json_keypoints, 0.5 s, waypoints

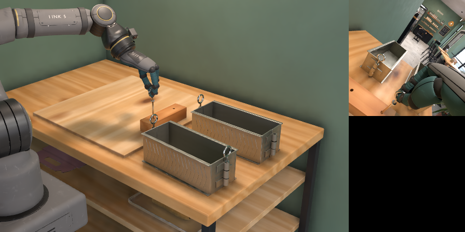R 478 -6 120, 17 -15 -97, -3 -99 15, 0, tips 12 33 104, 17 41 105, 3 41 105. Base. Camera -358 -805 600, 68 59 -43, 66 -75 0
{"arm": {"points": [457.4, 12.6, 236.5, 478.0, 4.3, 118.1, 477.3, -15.5, 121.1], "thumb": [12.2, 32.6, 104.3], "index": [17.3, 40.7, 105.0], "middle": [3.2, 41.1, 105.4]}, "base": [0.0, 0.0, 0.000]}

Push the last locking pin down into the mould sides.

{"arm": {"points": [457.5, 12.5, 275.1, 478.0, 4.1, 156.8, 477.4, -15.6, 159.8], "thumb": [12.7, 38.5, 102.8], "index": [16.8, 35.5, 103.6], "middle": [3.4, 39.4, 104.5]}, "base": [0.1, -0.1, 0.000]}
